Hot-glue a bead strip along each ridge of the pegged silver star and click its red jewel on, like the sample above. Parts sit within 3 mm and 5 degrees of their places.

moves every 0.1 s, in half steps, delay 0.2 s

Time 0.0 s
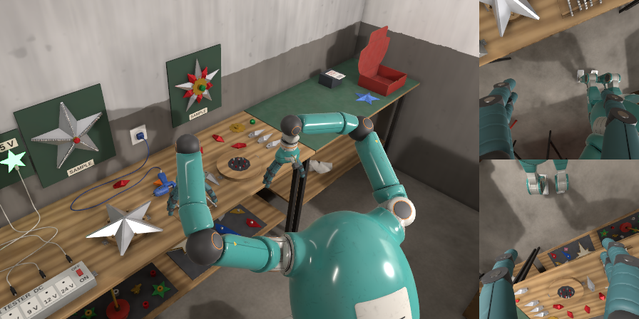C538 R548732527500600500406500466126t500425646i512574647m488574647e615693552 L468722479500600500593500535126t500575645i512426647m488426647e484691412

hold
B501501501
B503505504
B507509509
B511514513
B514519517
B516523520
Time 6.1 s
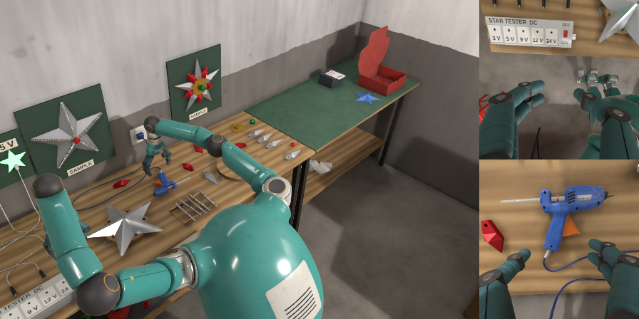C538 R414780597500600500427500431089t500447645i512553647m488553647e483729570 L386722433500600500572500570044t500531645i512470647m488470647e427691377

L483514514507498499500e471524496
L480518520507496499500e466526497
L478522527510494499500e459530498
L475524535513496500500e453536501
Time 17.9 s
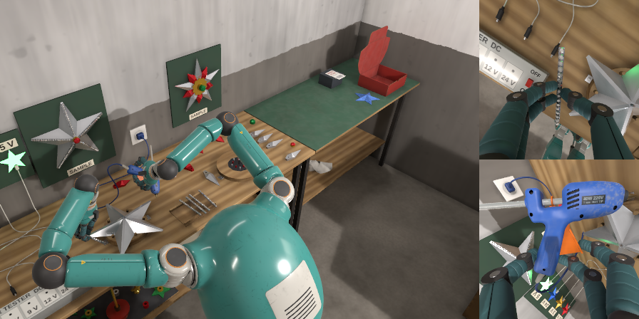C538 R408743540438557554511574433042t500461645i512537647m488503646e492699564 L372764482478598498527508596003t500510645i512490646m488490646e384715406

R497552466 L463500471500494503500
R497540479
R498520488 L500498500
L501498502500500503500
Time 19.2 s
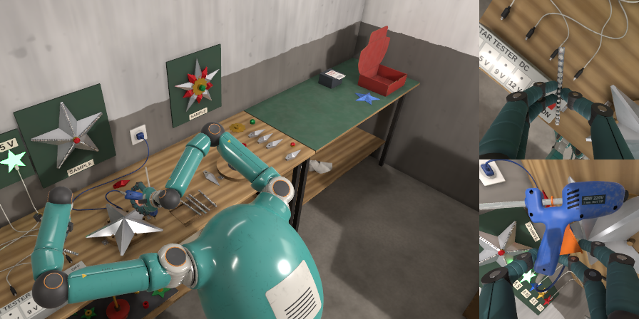C538 R407760523432552552515579440042t500461645i512537647m488503646e479705554 L354764468474596498515507599003t500510645i512490646m488490646e387718397

R502504493
hold
hold
hold
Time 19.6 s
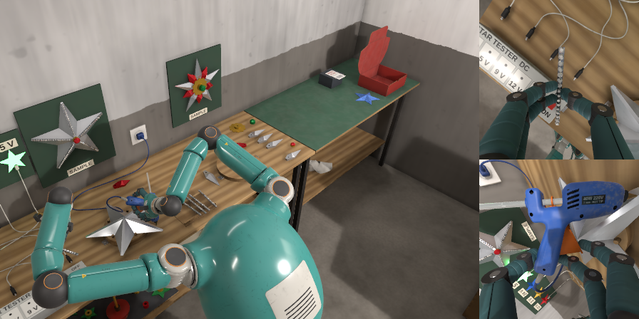C538 R408763519432552552515579441042t500461645i512537647m488503647e477706552 L354764468474596498515507599003t500510645i512490646m488490646e387718397

R500500497499498498500t500525494i500483496m500482490
R500502494t500538487i500472492m500473483 Lt500487494i500511495m500511495
R496502495t500540485i500471491m500471481
R486498499t500541484i500473492m500467479
R473494505i500479494m500465478
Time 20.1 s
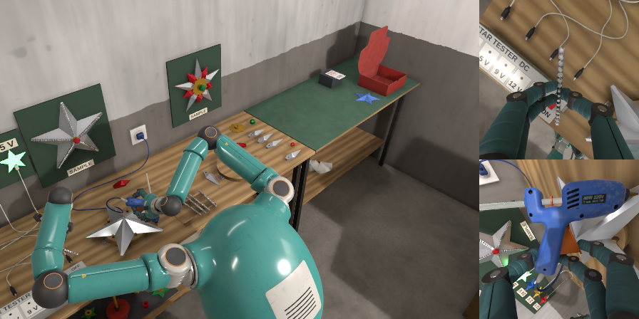C538 R408763518432553551516578440039t500463645i512533646m488503647e477706552 L354764468474596498515507599003t500510645i512490646m488490646e387718397

R460490508t500539485m500464477
R452486509m500463475
R450486509
R450486509e491502487
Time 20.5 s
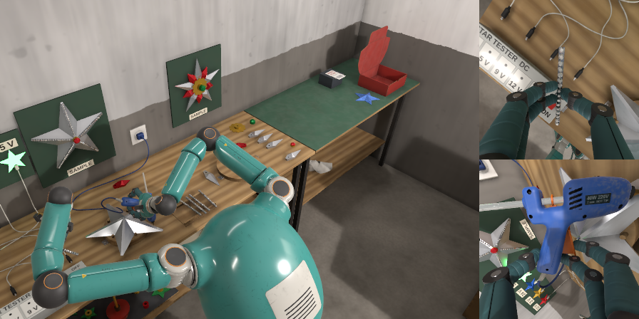C538 R402762519432553551516578440034t500465644i512528645m488505648e476707551 L354764468474596498515507599003t500510645i512490646m488490646e387718397

R450486509e491498484
R451486507
R457488508
R467490504m500462474
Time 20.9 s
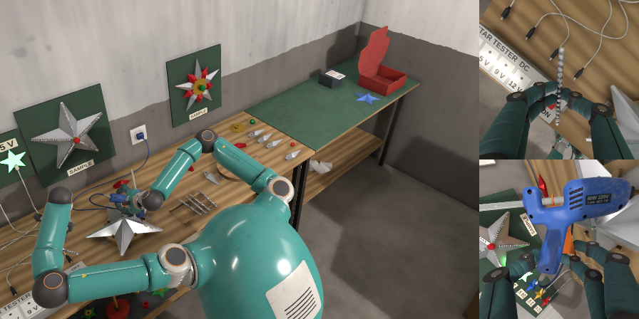C538 R391759521433553551516578440034t500465644i512528645m488505648e474708548 L354763468474596498515507599003t500510645i512490646m488490646e387718397

R478492505
R488496502
hold
R502500499501500502500
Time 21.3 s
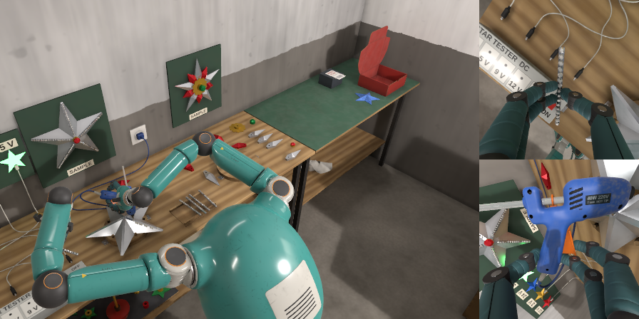C538 R384757522433553551516578440034t500465644i512528645m488505648e472709546 L354764468474596498515507599003t500510645i512490646m488490646e387718397

Rt500538486m500461473
hold
Rt500535487i500483495m500466478
Rt500529491i500488497m500470482
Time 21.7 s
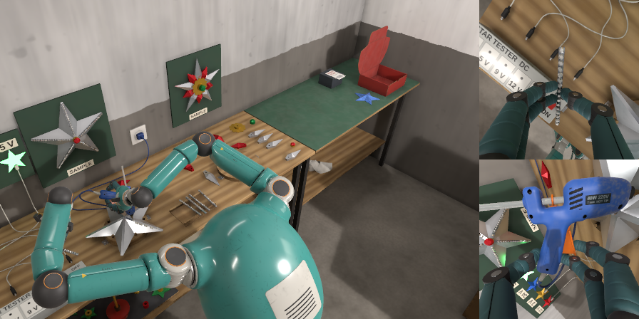C538 R383757522432552551515579440034t500465644i512528645m488505648e472709545 L354764468474596498515507599003t500510645i512490646m488490646e387718397

R504496502t500524494i500492498m500473485
R506484510t500521496i500493499m500475487
R508468519t500519497i500492499m500476488 L504500502
R513452534t500518497i500491499m500478489 L524502519
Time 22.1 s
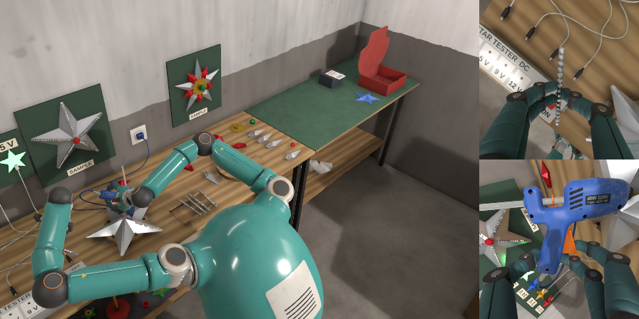C538 R383757523432552552515579440036t500465644i512531646m488506648e472709546 L354764468474596498515507599003t500510645i512490646m488490646e387718397

R520444548499500498500t500518497i500491498 L548506541
R532460581496498498500t500517496i500491498m500480489 L577510563
R541486607492496497500t500517497i500492498e575492588 L598510582e479478568
R548506622489496496500t500516497e586504595 L606512588e482472587
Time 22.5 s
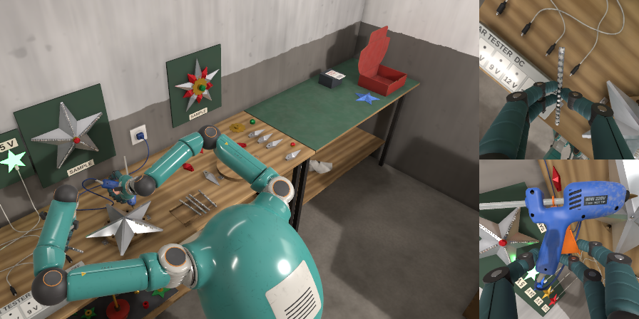C538 R386747530432553551516578440039t500463646i512534647m488504648e478704552 L359764472473596498515507599003t500510645i512490646m488490646e385717400

R551516625490496495500e592516590 L606510588503500500500e484474598
R552522626490496495500e596524581 L608512587e488476610
R550522626489496496500e598526572 L608514587e497478620
R551522627490494495500t500516497e597526559 L603518583e507482623
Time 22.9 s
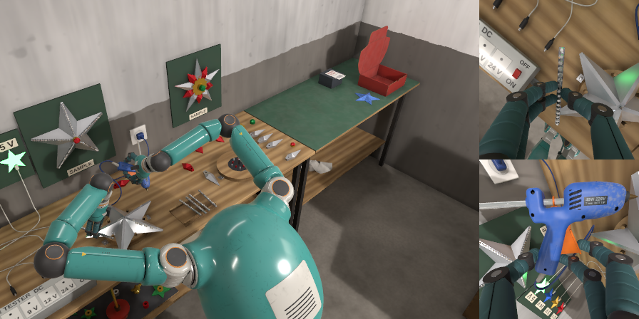C538 R397748555432558545520574435040t500463646i512535647m488504648e496705572 L381767490473596498515506599003t500510645i512490646m488490646e381712418

R551522627490494495500e593526547 L593526576500498500500e515490616
R551520627489496496500e586526537 L576536561e516500599
R548520622490496495500e575524526 L559540547502500499500e515508576
R539516598493498495500e555516516 L543536535
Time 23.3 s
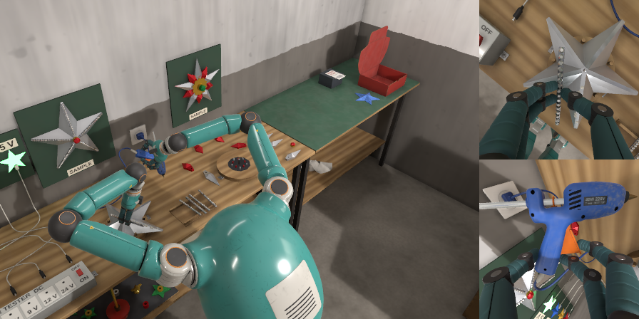C538 R406752580433563539524568431040t500462646i512535647m488504647e518711585 L402770506473596498515506599003t500510645i512490646m488490646e382708445

R528512570496498498500 L528526524
R514506535 L513514512
R503500510
hold
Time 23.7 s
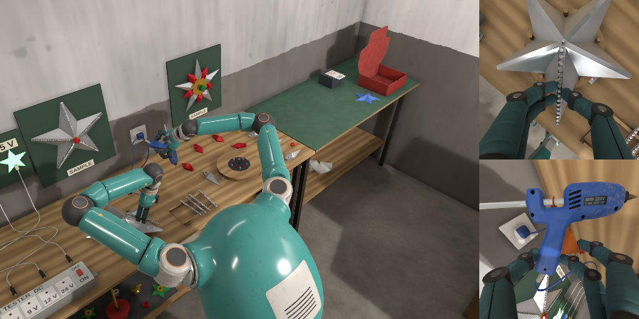C538 R417757605433567532528562427040t500462646i512535647m488504647e530715589 L414779517473596498515506599003t500510645i512490646m488490646e385710459

hold
hold
hold
R502500499499500498500
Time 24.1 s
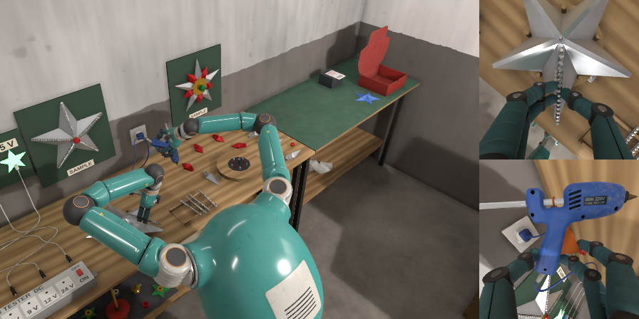C538 R417757606433567532528563427040t500462646i512535647m488504647e531716590 L415779517473596499515506599003t500510645i512490646m488490646e385710459

hold
R500498500500500500500
hold
R500500500 L502502499
L503506497
L503512497
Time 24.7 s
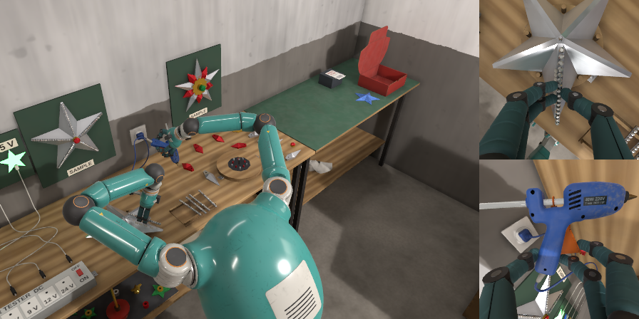C538 R417757606433568531528562427040t500462646i512535647m488504647e531716590 L415779517473596499515506599003t500510645i512490646m488490646e385710459

Ri500492499m500479489 L505518496
L505524496
L503522497503500500500
L499516498
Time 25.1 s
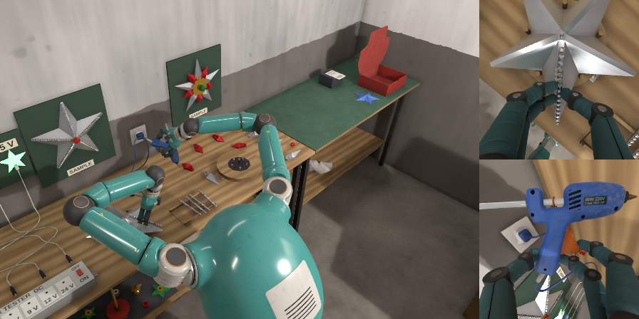C538 R417757606433568531528562427040t500462646i512535647m488504647e531716590 L415782516473596499515506599003t500510645i512490646m488490646e385711460

L497510500
L497508500
L498506501
hold
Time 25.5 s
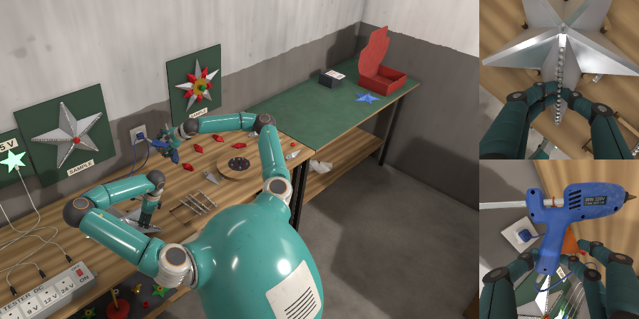C538 R417757606433568531528562427040t500462645i512535647m488504647e531716590 L415785516473596500515504599003t500510645i512490646m488490646e384713460

L497506500
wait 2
Lt500493497i500506498m500505498
L498504501t500501500i500501500m500501500
Lt500502500i500499500m500499500
L500498500t500503500i500497500m500497500
L499482498t500503500i500497500m500497500
L500462500m500497500
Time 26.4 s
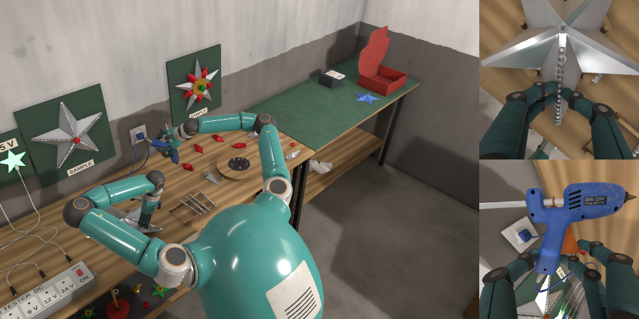C538 R417757606433568531528562427040t500462645i512535647m488504647e531716590 L415786516473596500515504599005t500512645i512489647m488489646e384713460

L504438502t500502500i500498500
L511422507499502498500e516458494
L533432527496516493500
L560450549497528487500
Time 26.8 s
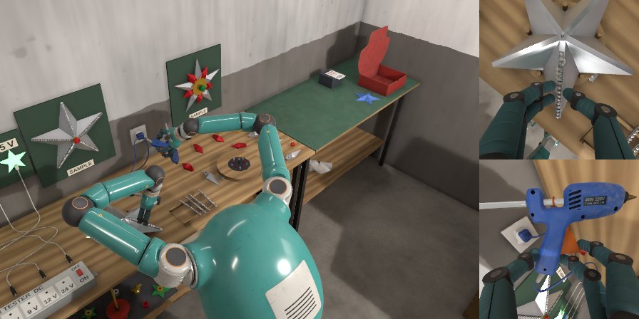C538 R417757606433568531528562427040t500462645i512535647m488504647e531716590 L415778516473596500515504599011t500515645i512487647m488486646e385710458

L577476566496536483500
L586494574494540481500
L590502575495542478500
L589504574496540480500e545518575
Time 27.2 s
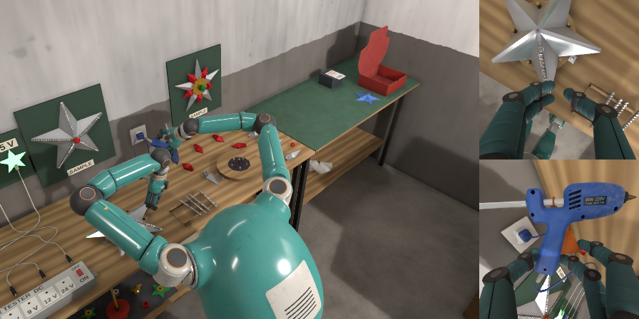C538 R417757606433568532528562427040t500462645i512535647m488504647e530716590 L425767524480598501529505595012t500515645i512486647m488486646e391706467

L579522564497534484500e544522567
L565542555498524488500e536534558
L547558539499512493500e528534545
L532566528e519532531
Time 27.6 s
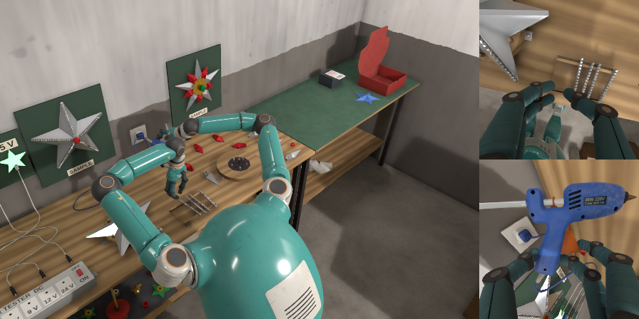C538 R417757606433568532528562427040t500462645i512535647m488504647e530716590 L447769542496600500560502580013t500515645i512486647m488486646e401710484

L520556517e512532524
L513542510e506522513
L507520505e505512509
L501506502e503502503
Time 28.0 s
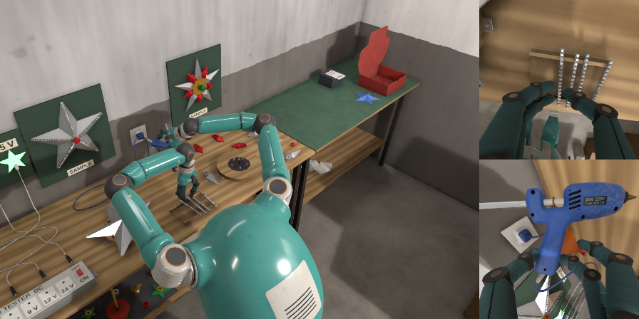C538 R417757606433568531528562427040t500462645i512535647m488504647e530716590 L455782548499600499564501577013t500515645i512486647m488486646e406718492

Le500500500
hold
hold
hold
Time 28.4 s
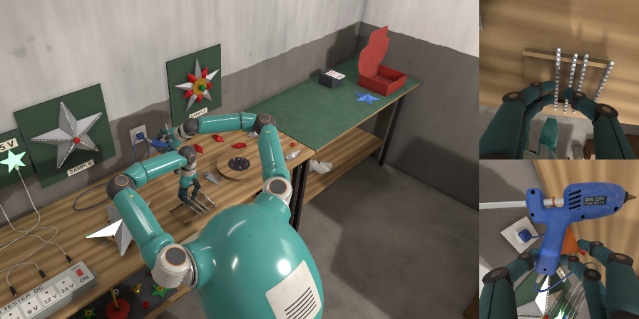C538 R417757606433568531528562427040t500462645i512535647m488504647e531716590 L456784549500600500564500577013t500515645i512486647m488486646e406719493

L499510498497502503500
L497522497494502505500
L497534497494502505500
L496538498495502504500
L497528500
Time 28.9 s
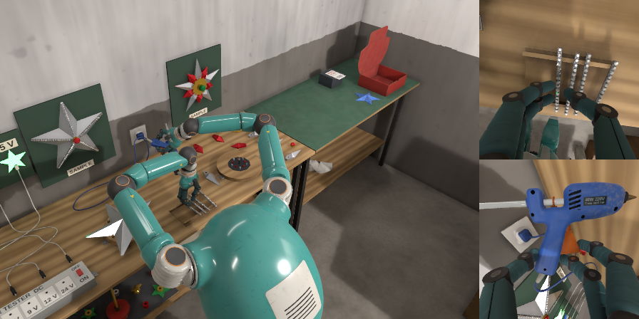C538 R417757606433568531528562427040t500462645i512535647m488504647e531716590 L455787549498600498565503576013t500515645i512486647m488486646e407720494

L500518500
L500510500
L500506500
hold
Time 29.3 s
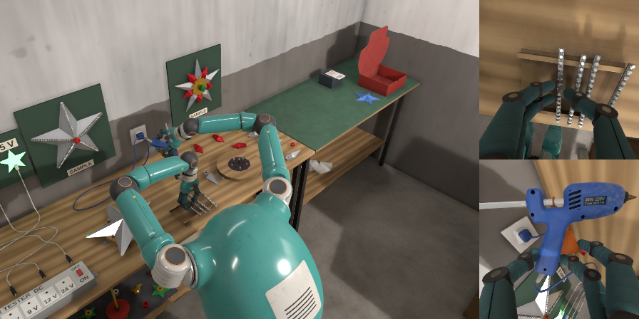C538 R417757606433568531528562427040t500462645i512535647m488504647e531716590 L455793548496600496565506576013t500515645i512486647m488486646e408723496

hold
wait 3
Lt500495500i500505500m500505500
hold
Lt500495500i500505500
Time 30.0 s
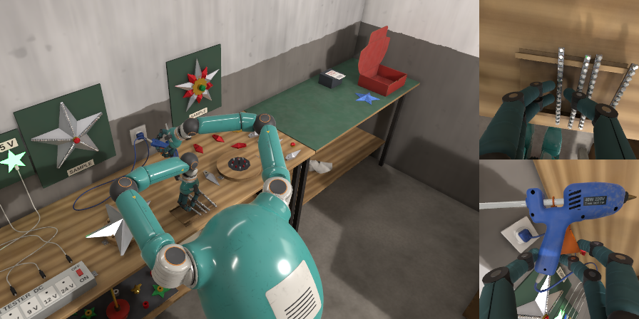C538 R417757606433568531528562427040t500462645i512535647m488504647e531716590 L455794548496600496565506576013t500515645i512486647m488486646e408724496

Lt500499500i500505500m500505500
Lt500497499i500503499m500502499
Lt500491496i500506497m500506497
Lt500486493i500509495m500509495
Lt500486493i500509495
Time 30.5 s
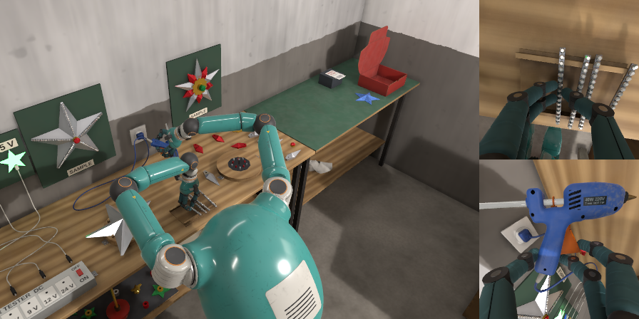C538 R417757606433568531528562427040t500462645i512535647m488504647e531716590 L455794548496600496565506576005t500512646i512490647m488490647e408724496

L502496499t500486494i500510496m500510496
L502486499
L500462500
L499434498t500487494
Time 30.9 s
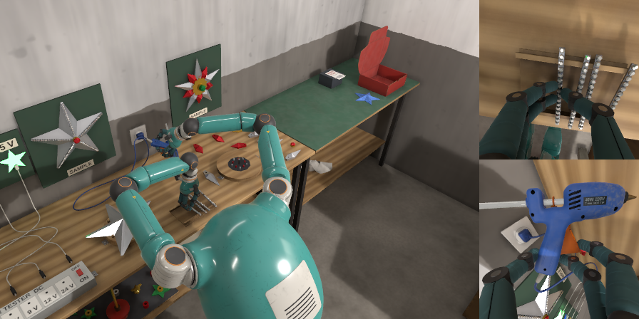C538 R417757606433568531528562427040t500462645i512535647m488504647e531716590 L455793548496600496565506576003t500510645i512490646m488490646e408724496

L484416487500502500500
L461412467501508502500
R495496485501500502500 L436420447504514502500
R488494458503498503500 L418434431505518503500e435462411
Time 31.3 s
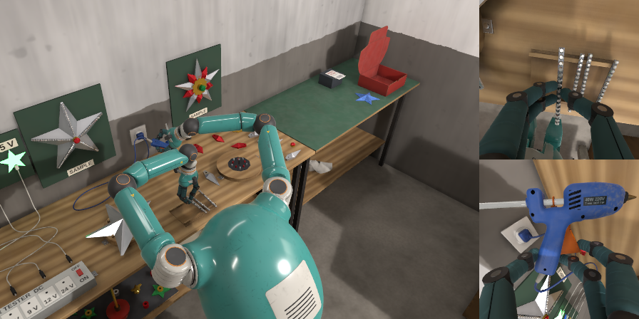C538 R417757606433568531528562427040t500462645i512535647m488504647e531716590 L454783548496600496565506575003t500510645i512490646m488490646e407717493

R479488423504498505500 L407450422505518503500e432474398
R470484394504498507500 L397466417505520503500e431490385
R465480375505496509500 L392482413504520505500e436504379
R464482371505496509500 L391494409504520505500e444514369
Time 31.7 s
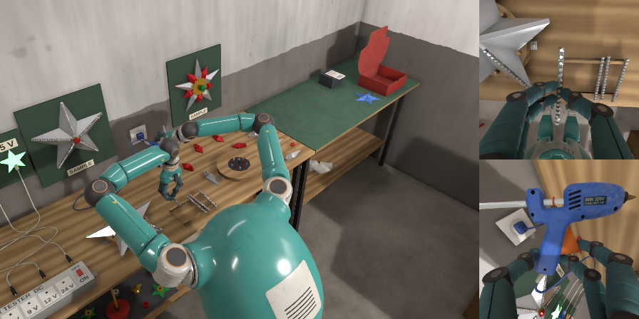C538 R415756598432566532528564428040t500462645i512535647m488504647e528714589 L436765533494600501574504567003t500510645i512490646m488490646e393709474

R465480372505496509500 L391500409505520503500e457518363
R465482372505496509500 L391502409505520503500e470522357
R465480372506496510500 L389500410505520503500e486522357
R465482372506496510500 L389500410505520503500e502520357
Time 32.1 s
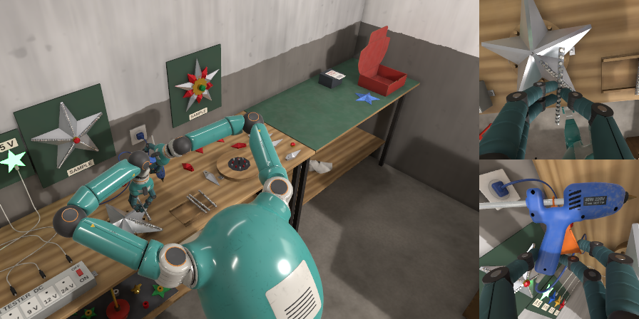C538 R407752570426559533525569431040t500462645i512535647m488503647e516711585 L412763514492599507584503555003t500510645i512490646m488490646e381712445

R463482374505496509500 L391502409505520506500
R463482374505496509500 L390502407505520506500
R463480374506496510500e421480423 L389502410505520503500
R465482372506496510500 L388502409505520503500
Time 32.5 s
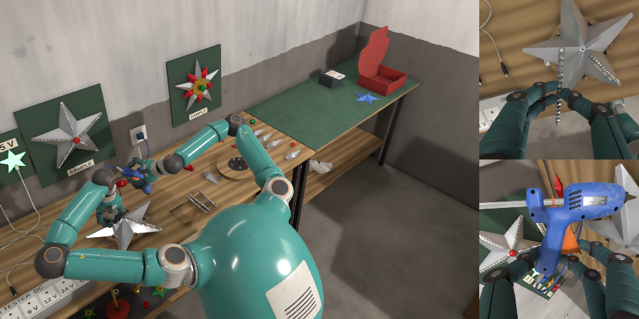C538 R400748545422552533521573435040t500462645i512535647m488504647e497707574 L391763497491599513590503543003t500510645i512490646m488490646e381717413

R467492378505496509500 L390502407507522505500
R471508388504496507500 L390500407507522505500
R473524407502498506500 L404500419504518505500
R479536429 L427502439504514505500
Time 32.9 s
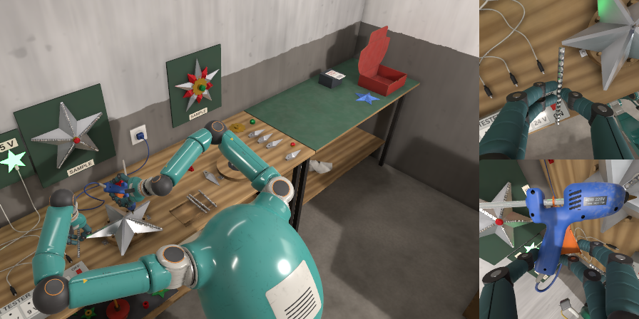C538 R391744514417544533517577439040t500462645i512535647m488504647e480705555 L363764474491598520596504527003t500510645i512490646m488490646e389719392

R485546442 L453502464503510503500
R487552448e468528451 L483500486
R489548457e474524454
R490536467
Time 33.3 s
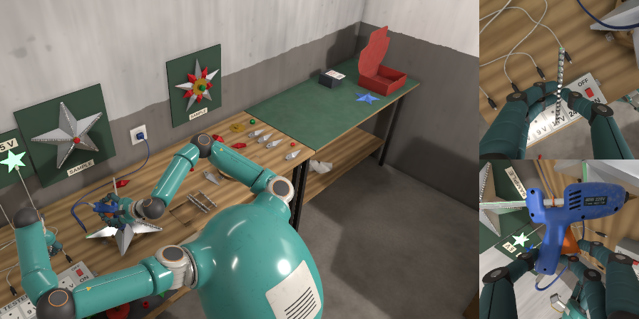C538 R386751496415542533515578440040t500462645i512535647m488504647e470710541 L347764460491597524598505517003t500510645i512490646m488490646e394719385

R494522481500498500500
R499510493
hold
L500500500
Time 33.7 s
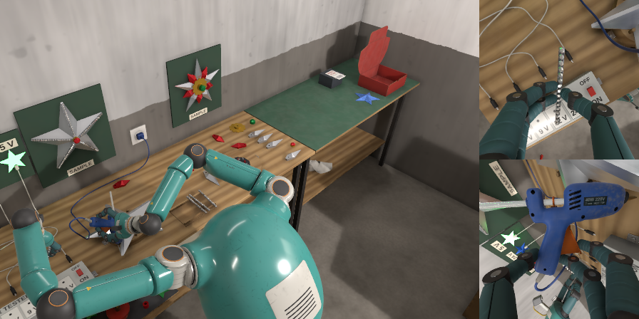C538 R383760489415542532516578440040t500462645i512535647m488504647e466714533 L346764460491597524599505516003t500510645i512490646m488490646e394719385

hold
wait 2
R502502499501502502500t500526494i500483497m500472482
R500506497t500538487i500473493m500464474
R498504501t500541485i500472492m500463472
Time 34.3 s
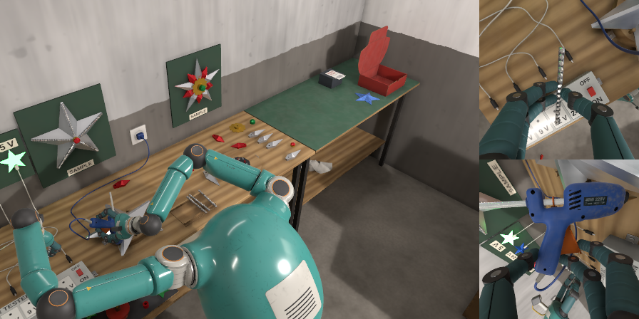C538 R383760489415542532516578440040t500462645i512535647m488504647e466714533 L346764460491597524599506516003t500510645i512490646m488490646e394719385

R497498508i500476493m500462472 Li500511495
R495492525t500541485i500481495m500462471
R494490539i500483495
R495488549
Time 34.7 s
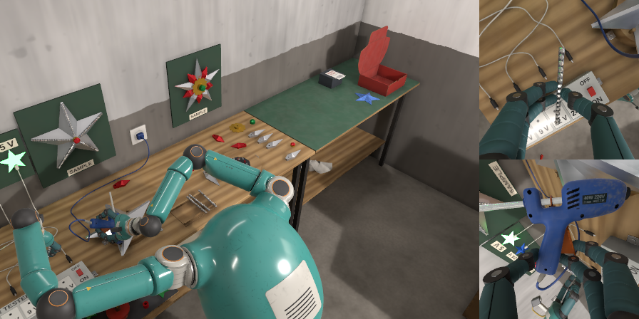C538 R383761489415541533515579440035t500463645i512527646m488504647e465715533 L346764460491597524599506516003t500510645i512490646m488490646e394719385

R494486552
R493486551
R493486551
R495486549m500461470
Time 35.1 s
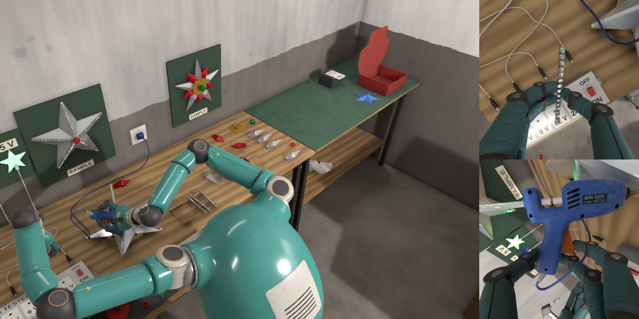C538 R382758499415541533515579440035t500464645i512527646m488504647e468714541 L346764460491597524599505516003t500510645i512490646m488490646e394719385

R495488544
R496490532
R497492524
R499496511
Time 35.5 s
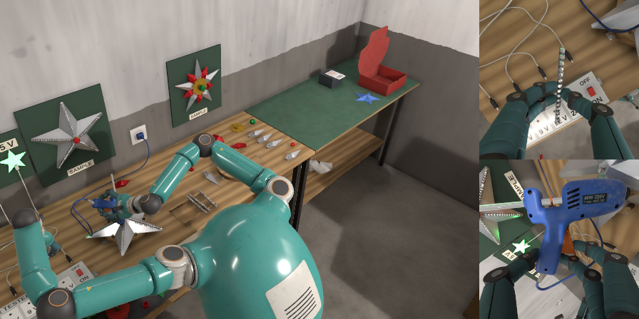C538 R380755510415541533515579440035t500464645i512527646m488504647e472713549 L346764460491597524599506516003t500510645i512490646m488490646e394719385

R500498503502502499500
R500500500
hold
Rt500538486i500485496m500464474 L504500505
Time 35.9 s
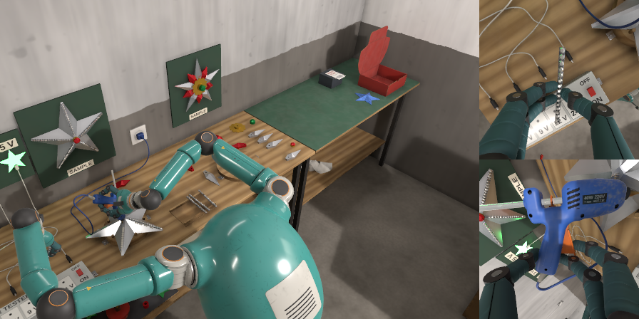C538 R380754513415541533515579440035t500464645i512527646m488504647e474712551 L346764460491597524599506516003t500510645i512490646m488490646e394719385

R503498500t500532490i500490498m500468478 L524502519
R505496503t500527493i500494499m500471481e505492503 L548506538
R508486512t500524495i500495499m500473483e515482511 L576510559
R511472522t500521496i500494499m500474484 L599514576501500502500
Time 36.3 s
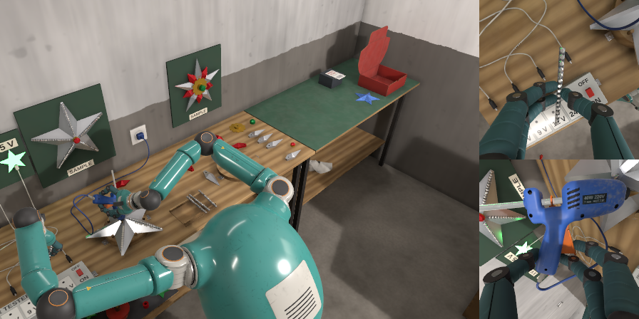C538 R380754513415541534515579441036t500464645i512528646m488504647e474712551 L349764462491597524599506516003t500510645i512490646m488490646e394719385

R518456537t500519496m500475485 L608514584
R526446552t500519496m500477486 L610516585502498499500
R537456574497500497500t500518496i500492498m500478487 L605520584502498499500e465496564
R545474593498502494500t500518497m500478488 L600528578
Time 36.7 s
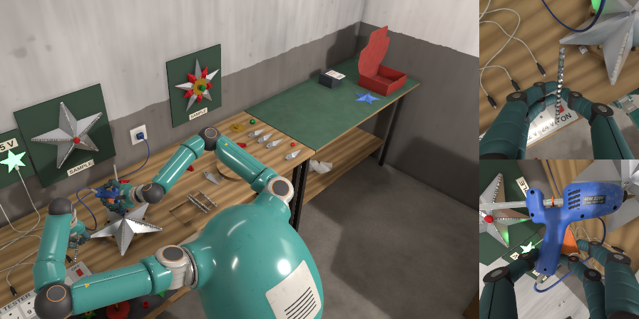C538 R382750517415541534515579441039t500463646i512533647m488504647e478708555 L366767475490596524598507516003t500510645i512490646m488490646e390719390

R552496611496502493500t500517497m500479488 L582536562
R557512619494504490500i500492499e592506577 L559548544
R560520623494504490500m500480489e597506567 L539544530
R561520621495504491500 L525534520
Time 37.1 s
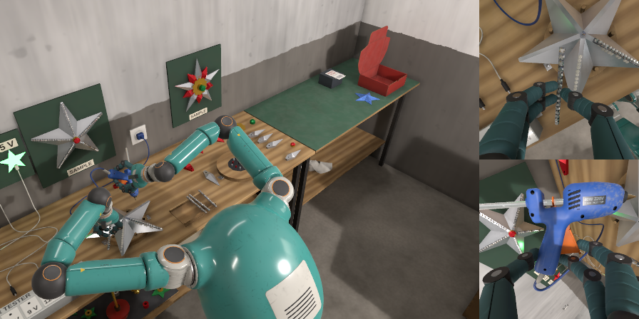C538 R392743538417545534517577439040t500462646i512534647m488503647e493705569 L390773493489596524598507517003t500510645i512490646m488490646e382719405

R561518621497504490500t500517497 L513516510
R558518621495504488500 L504504502
R560518623494504490500
R560518623494504490500e586512521
